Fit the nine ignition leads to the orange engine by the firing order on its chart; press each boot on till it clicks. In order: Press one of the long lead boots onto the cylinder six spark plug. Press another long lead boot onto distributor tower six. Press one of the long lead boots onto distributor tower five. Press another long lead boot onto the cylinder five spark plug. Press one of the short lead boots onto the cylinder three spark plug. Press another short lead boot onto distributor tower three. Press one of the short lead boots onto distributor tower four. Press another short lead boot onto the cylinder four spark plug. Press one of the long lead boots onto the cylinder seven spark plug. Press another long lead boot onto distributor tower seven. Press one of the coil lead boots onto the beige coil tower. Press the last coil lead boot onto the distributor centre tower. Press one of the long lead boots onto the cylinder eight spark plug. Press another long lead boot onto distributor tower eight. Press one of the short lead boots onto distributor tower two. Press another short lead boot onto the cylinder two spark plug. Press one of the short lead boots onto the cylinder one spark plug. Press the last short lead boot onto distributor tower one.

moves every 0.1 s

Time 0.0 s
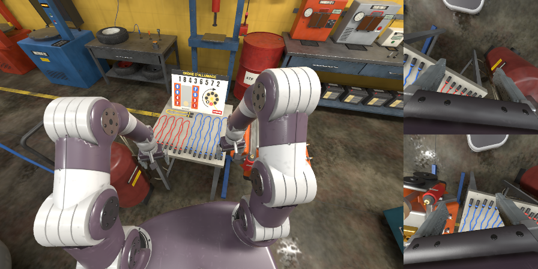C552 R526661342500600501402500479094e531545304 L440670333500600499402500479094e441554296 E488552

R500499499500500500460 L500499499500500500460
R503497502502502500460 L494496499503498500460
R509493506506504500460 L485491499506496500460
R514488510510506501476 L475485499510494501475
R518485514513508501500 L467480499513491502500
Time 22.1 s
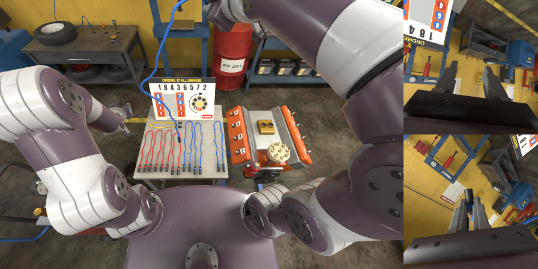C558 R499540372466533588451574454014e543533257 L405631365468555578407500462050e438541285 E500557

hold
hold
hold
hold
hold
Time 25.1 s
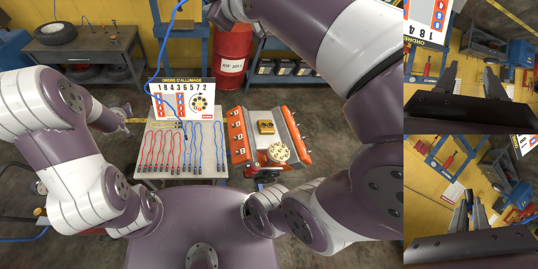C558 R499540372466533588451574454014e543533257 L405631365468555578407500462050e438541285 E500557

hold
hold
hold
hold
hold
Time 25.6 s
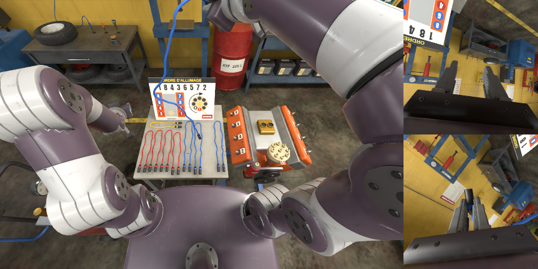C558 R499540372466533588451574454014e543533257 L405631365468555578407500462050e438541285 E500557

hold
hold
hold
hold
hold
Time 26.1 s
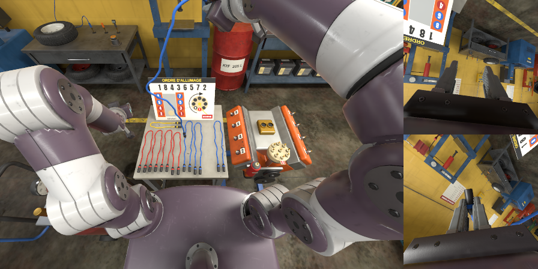C558 R499540372466533588451574454014e543533257 L405631365468555578407500462050e438541285 E500557

hold
hold
hold
hold
hold
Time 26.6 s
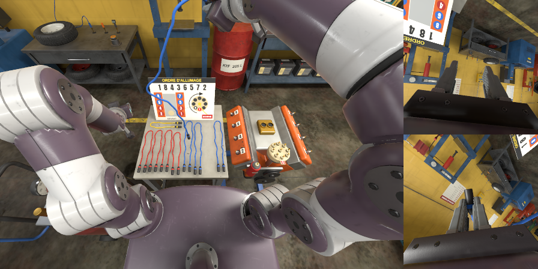C558 R499540372466533588451574454014e543533257 L405631365468555578407500462050e438541285 E500557

hold
hold
hold
hold
hold
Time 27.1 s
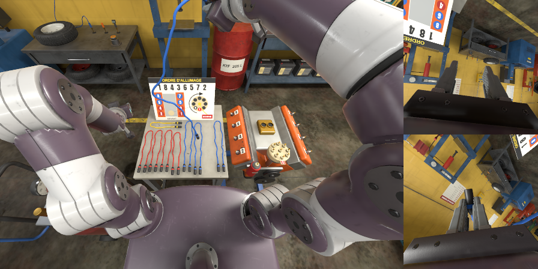C558 R499540372466533588451574454014e543533257 L405631365468555578407500462050e438541285 E500557

hold
hold
hold
hold
hold
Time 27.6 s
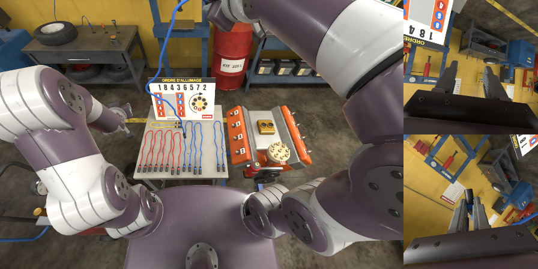C558 R499540372466533588451574454014e543533257 L405631365468555578407500462050e438541285 E500557

hold
hold
hold
hold
hold
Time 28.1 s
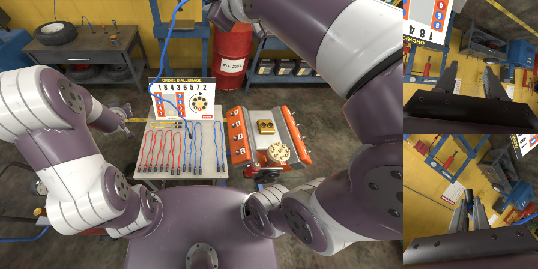C558 R499540372466533588451574454014e543533257 L405631365468555578407500462050e438541285 E500557

hold
hold
hold
hold
hold
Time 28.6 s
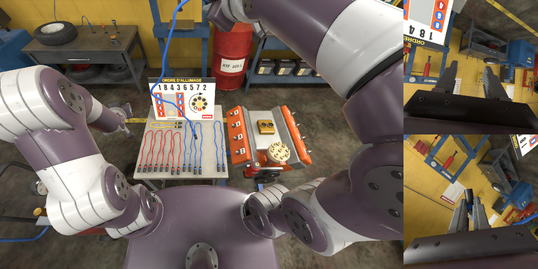C558 R499540372466533588451574454014e543533257 L405631365468555578407500462050e438541285 E500557

hold
hold
hold
hold
hold
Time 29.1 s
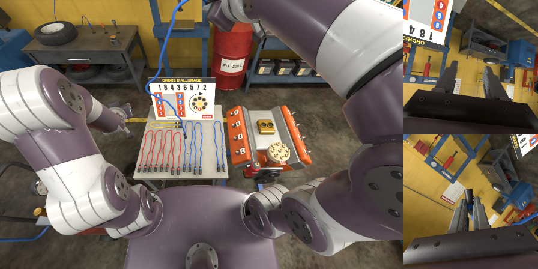C558 R499540372466533588451574454014e543533257 L405631365468555578407500462050e438541285 E500557

hold
hold
hold
hold
hold
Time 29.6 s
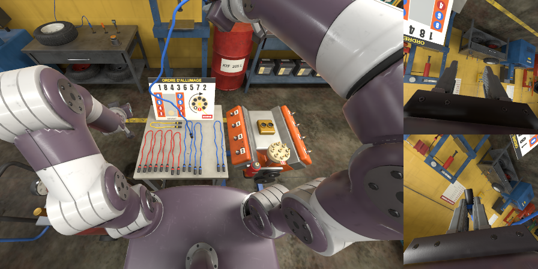C558 R499540372466533588451574454014e543533257 L405631365468555578407500462050e438541285 E500557

hold
hold
hold
hold
hold
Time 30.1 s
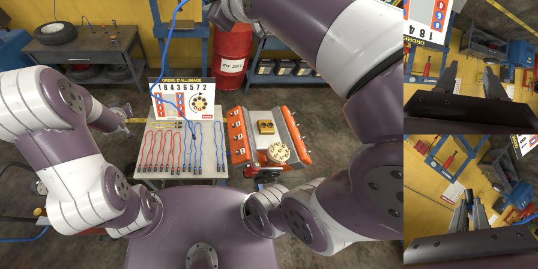C558 R499540372466533588451574454014e543533257 L405631365468555578407500462050e438541285 E500557

hold
hold
hold
hold
hold
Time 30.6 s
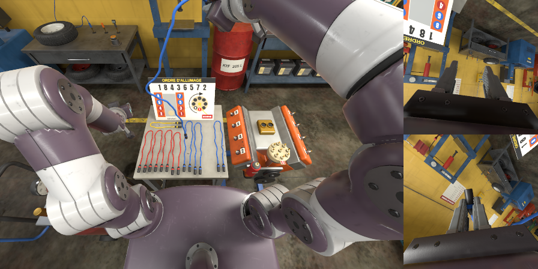C558 R499540372466533588451574454014e543533257 L405631365468555578407500462050e438541285 E500557

hold
hold
hold
hold
hold
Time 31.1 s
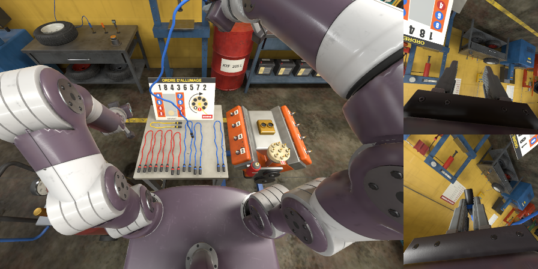C558 R499540372466533588451574454014e543533257 L405631365468555578407500462050e438541285 E500557

hold
hold
hold
hold
hold
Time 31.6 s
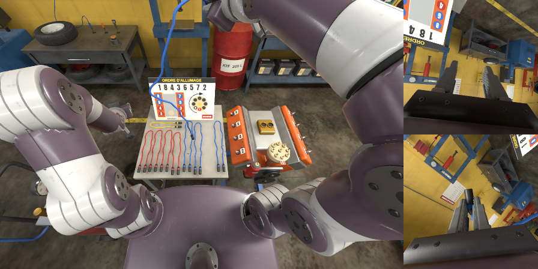C558 R499540372466533588451574454014e543533257 L405631365468555578407500462050e438541285 E500557

hold
hold
hold
hold
hold
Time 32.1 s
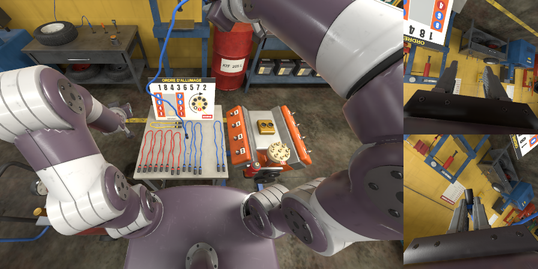C558 R499540372466533588451574454014e543533257 L405631365468555578407500462050e438541285 E500557

hold
hold
hold
hold
hold
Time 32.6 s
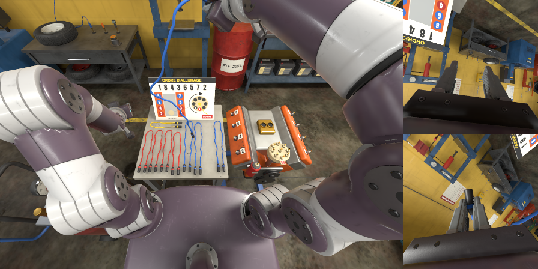C558 R499540372466533588451574454014e543533257 L405631365468555578407500462050e438541285 E500557

hold
hold
hold
hold
hold
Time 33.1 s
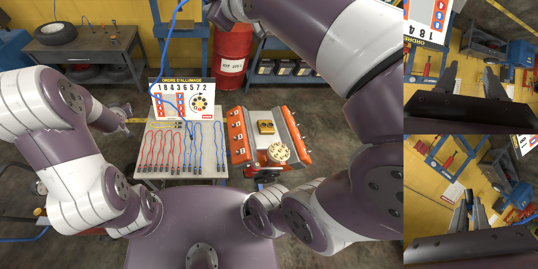C558 R499540372466533588451574454014e543533257 L405631365468555578407500462050e438541285 E500557

hold
hold
hold
hold
hold
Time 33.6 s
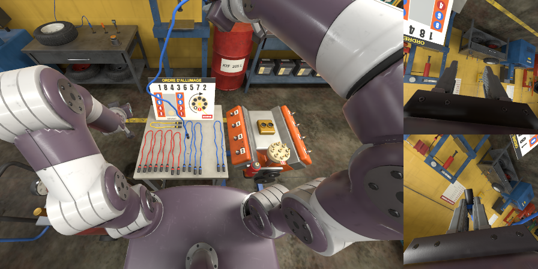C558 R499540372466533588451574454014e543533257 L405631365468555578407500462050e438541285 E500557

hold
hold
hold
hold
hold
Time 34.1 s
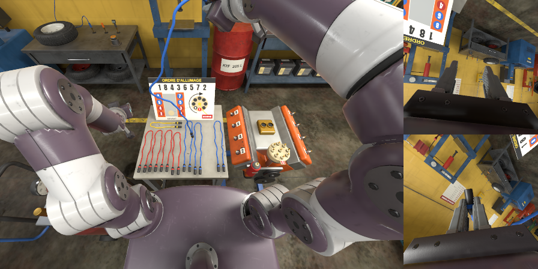C558 R499540372466533588451574454014e543533257 L405631365468555578407500462050e438541285 E500557

hold
hold
hold
hold
hold
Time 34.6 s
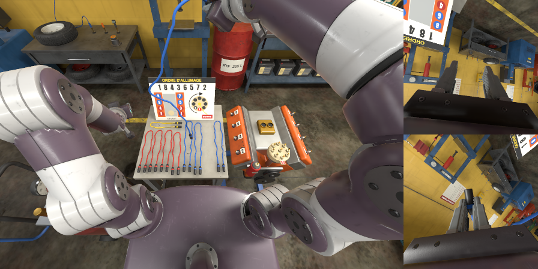C558 R499540372466533588451574454014e543533257 L405631365468555578407500462050e438541285 E500557

hold
hold
hold
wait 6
L503500499
L512505496499503499500
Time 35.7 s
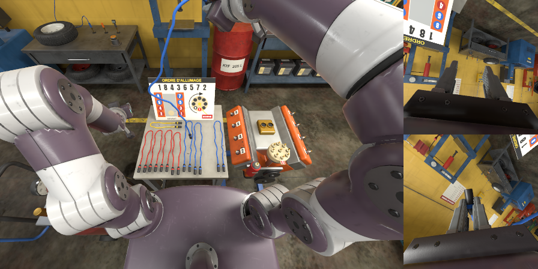C558 R499540372466533588451574454014e543533257 L405631365468555578407500462050e438541285 E500557

L524511493499506498500
R501499498 L535517490498508498500
L543521489498510498500
L547523487498512498500
L548523487498513497500
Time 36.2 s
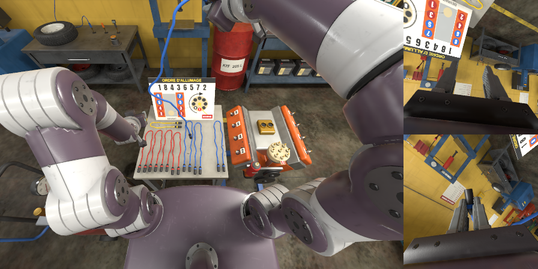C558 R499540372467533588451574454014e543533257 L423640360482558579403502476050e441543287 E500557

L547523487497514497500
L547523487497514498500
L547523487497515498500
L548523486497515497500
L548523486497516497500
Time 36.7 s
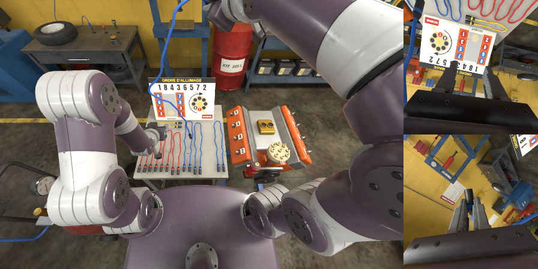C558 R499540372467533588451574454014e543533257 L448653354504562578400505501050e446549295 E500557

L548523486497516498500
L547522486497516498500
L545521486497516498500
L537518488497513499500
L527513491498510499500
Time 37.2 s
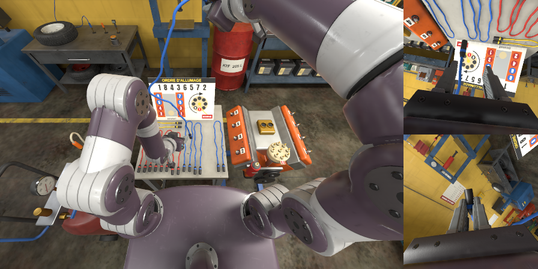C558 R499540372467533588451574454014e543533257 L470664347525566571404508526050e456557303 E500557

L515506494
hold
hold
hold
hold
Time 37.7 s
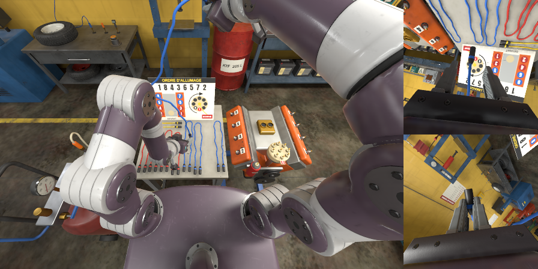C558 R499540372466533588451574454014e543533257 L474666346529567569405509530050e457558304 E500557

hold
hold
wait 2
L502507506
L504514514500501501500
L506519518
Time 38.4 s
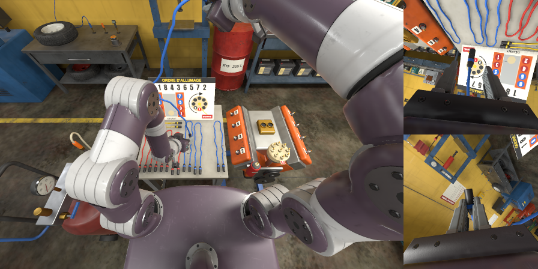C558 R499539372467533588451574454014e543533257 L475669349529567569405509531050e458561308 E500557

L507520519501500501500
L506517517
L506513514500500501500
L505511511
L504509507
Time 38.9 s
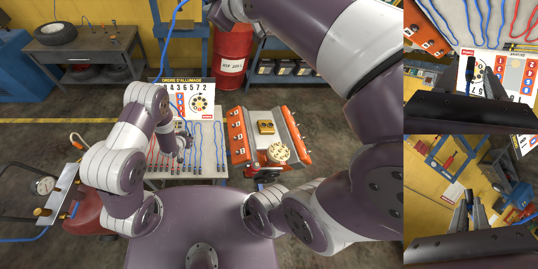C558 R499540372466533588451574454014e543533257 L478678359528567569405507531050e461570315 E500557

L502504503
L500501501
hold
hold
L500498498500500500460
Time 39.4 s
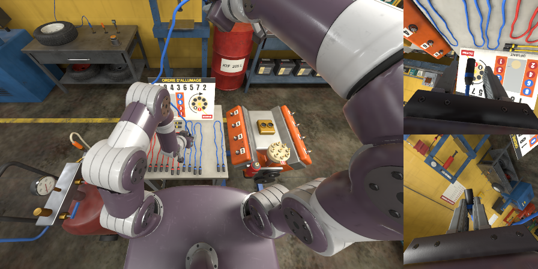C558 R499540372466533588451574454014e543533257 L479679359528567569405507531050e462572316 E500557

L500499498500500500460
L500499499501500500460
L500499499501500500480
L500499499500500500500
hold
hold
